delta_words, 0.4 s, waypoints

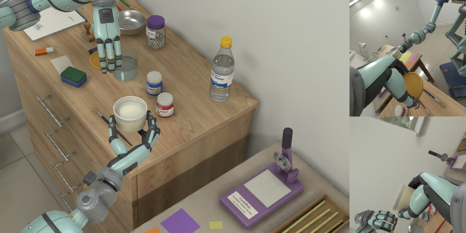R -75 848 818, -16 -31 94, 99 0 17, 66, tips 15 8 125, 21 90 125, 3 90 125, -11 48 116. L -154 836 1022, 0 100 -4, -23 3 97, 79, tips 15 6 124, 21 -88 125, 4 -89 125, -13 -83 121. Camera 1061, 2 71 70, 100 -3 0

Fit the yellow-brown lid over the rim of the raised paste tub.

R right 0 close 14t504545488i500472497m501483497r500500500 L right 32 up 73 near 84 tipnear 1 cw 3 tipright 1 close 15t499478502i499512500m500507500r500502500
